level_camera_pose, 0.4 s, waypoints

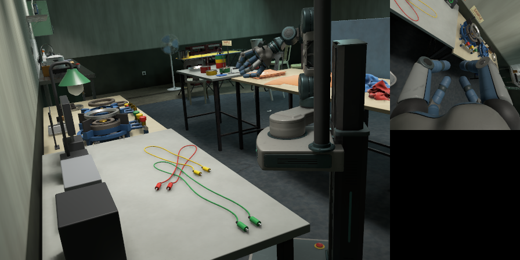R 206 230 1675, -84 53 9, 3 -12 99, 36, tips 0 -28 157, 28 0 157, 0 28 157, -28 0 157. Base. Camera 502, -3 29 96, 100 10 0
R551557669416553509503488599036t500500500i500500500m500500500r500500500 B500500500

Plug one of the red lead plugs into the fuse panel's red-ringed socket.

R552557669416553509503488599037 B543501534
